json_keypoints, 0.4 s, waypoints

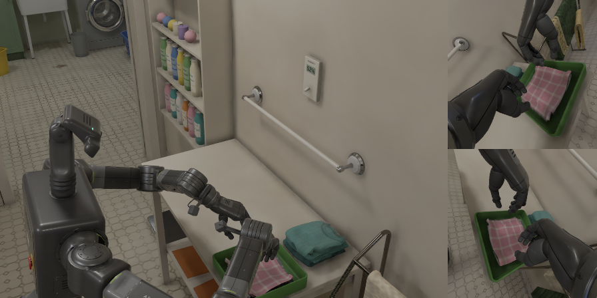R 509 -219 875, -6 6 -100, 74 68 0, 20, tips 15 29 124, 21 65 126, 4 65 125, -13 65 122, -28 67 109. L 511 -96 874, 13 -9 -99, -81 57 -15, 20, tips 15 -29 124, 21 -65 126, 4 -64 125, -13 -65 122, -28 -67 110. Base. Camera 1 -1091 1841, 37 78 -50, 90 -44 -2
{"right": {"points": [515.9, -226.1, 994.3, 493.9, -232.2, 874.8, 523.4, -205.0, 874.7], "thumb": [14.8, 29.4, 124.2], "index": [20.8, 64.6, 125.5], "middle": [3.8, 64.5, 124.9], "ring": [-12.8, 64.7, 121.6], "little": [-27.8, 66.7, 109.4]}, "left": {"points": [496.2, -85.5, 992.8, 495.1, -84.6, 871.1, 527.6, -107.5, 877.3], "thumb": [14.9, -29.3, 124.5], "index": [21.0, -64.5, 125.6], "middle": [3.9, -64.4, 125.2], "ring": [-12.6, -64.7, 121.9], "little": [-28.1, -66.9, 109.5]}, "base": [0.0, 0.0, 0.000]}

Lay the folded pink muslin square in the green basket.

{"right": {"points": [508.7, -224.0, 997.6, 486.8, -230.4, 877.5, 521.2, -199.3, 878.5], "thumb": [14.8, 26.4, 124.2], "index": [20.8, 67.6, 125.5], "middle": [3.8, 67.5, 124.9], "ring": [-12.8, 67.7, 121.6], "little": [-27.8, 69.7, 109.4]}, "left": {"points": [490.7, -69.5, 995.9, 489.3, -68.5, 873.8, 525.4, -94.4, 881.5], "thumb": [14.9, -27.3, 124.5], "index": [21.0, -66.5, 125.6], "middle": [3.9, -67.4, 125.1], "ring": [-12.6, -67.7, 121.9], "little": [-27.1, -69.9, 109.5]}}
